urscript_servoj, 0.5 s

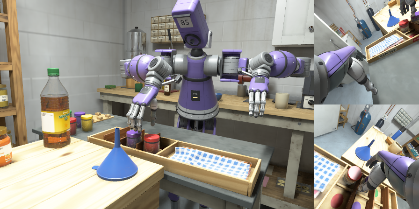R joints 112 23 -84 75 50 -79 71, 673 -94 120, 0 0 -100, 96 -29 0, 70, tips 15 4 125, 21 89 126, 4 89 126, -12 89 122. L joints 119 78 -88 126 62 -63 49, 492 269 162, 9 -1 -100, -99 11 -9, 96, tips 15 12 123, 21 -106 124, 4 -106 125, -12 -107 121. Torso joints 416. Base. Camera 1385 151 333, -94 -27 -18, -28 96 3
servoj([1.9586, 0.3955, -1.4660, 1.3025, 0.8648, -1.3817, 1.2373]) # right
rq_move(70) # right
set_thumb([0.015, 0.004, 0.125]) # right
set_index([0.021, 0.089, 0.126]) # right
set_middle([0.004, 0.089, 0.126]) # right
set_ring([-0.012, 0.089, 0.122]) # right
servoj([2.0781, 1.3637, -1.5337, 2.2068, 1.0857, -1.0935, 0.8490]) # left
rq_move(0) # left
set_thumb([0.015, 0.012, 0.123]) # left
set_index([0.021, -0.106, 0.124]) # left
set_middle([0.004, -0.106, 0.125]) # left
set_ring([-0.012, -0.107, 0.121]) # left
set_torso([0.416])
set_base([0.000, 0.000, 0.0000])

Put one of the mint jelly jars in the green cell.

servoj([1.9601, 0.7041, -1.4811, 1.6010, 0.9007, -1.3698, 1.2358]) # right
rq_move(69) # right
set_thumb([0.015, 0.005, 0.125]) # right
set_middle([0.004, 0.090, 0.126]) # right
servoj([2.0791, 1.3638, -1.5330, 2.2072, 1.0862, -1.0952, 0.8487]) # left
set_middle([0.004, -0.107, 0.125]) # left
